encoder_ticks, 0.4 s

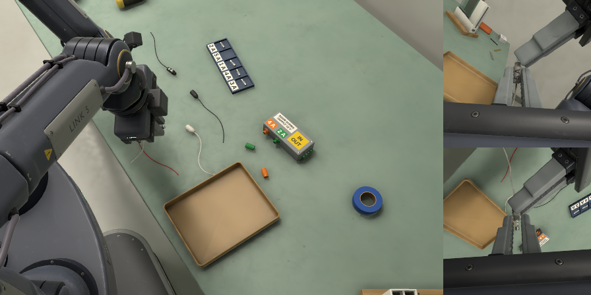R joints -58 15 -17 111 -19 54 81, 362 -8 1065, 24 11 -96, 49 84 22, 10. L joints 23 33 18 129 75 63 56, 356 12 1039, 7 -100 -2, -82 -7 57, 10. Torso joints 512. Camera 275 -428 1691, 22 45 -87, 86 -50 -4
1391,2217,1859,3310,1835,2666,2973,10,2310,2424,2253,3513,2905,2760,2682,10,512

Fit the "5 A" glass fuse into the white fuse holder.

1407,2216,1854,3295,1839,2674,2947,10,2311,2424,2253,3513,2905,2760,2682,0,512
